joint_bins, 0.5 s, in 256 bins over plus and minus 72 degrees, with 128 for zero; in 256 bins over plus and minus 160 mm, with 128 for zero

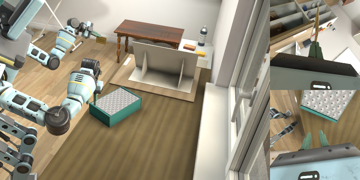R joints 103 32 -61 105 79 -111 -6, 503 -157 153, 0 0 -100, 95 -32 0, 28. L joints 64 22 38 98 24 -84 102, 592 597 187, 84 17 -52, 29 66 69, 0. Torso joints 344. Base. Camera 468 -1292 1002, 18 81 -56, 98 -17 7

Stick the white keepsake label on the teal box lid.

133 128 123 122 130 132 128 65 119 141 97 146 124 144 91 0 128 128 128 128
